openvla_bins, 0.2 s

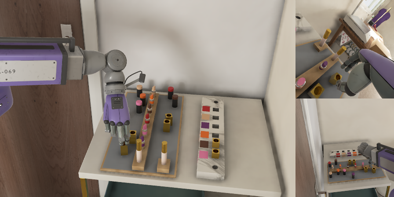R -74 117 1136, 0 84 55, 12 54 -83, 32, tips 15 24 122, 24 71 123, 7 71 123, -9 32 78, -18 32 70. Base. Camera 1619, 0 -83 -55

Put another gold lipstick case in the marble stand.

128 129 129 128 129 128 87 128 128 128 128 128 128 128 128 128 128 128 128 128 128 128 128 128 128
